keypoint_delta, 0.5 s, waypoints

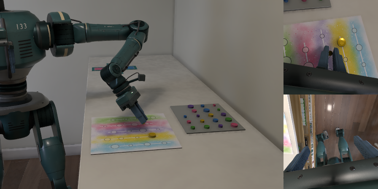R -446 229 880, 0 100 0, -90 0 -44, 110. L 4 458 1047, 56 81 -15, -26 0 -97, 12. Base. Camera 510, 0 33 95, 100 0 0

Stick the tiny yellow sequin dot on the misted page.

R500500500500500500500500500 L455510453502499506499499497
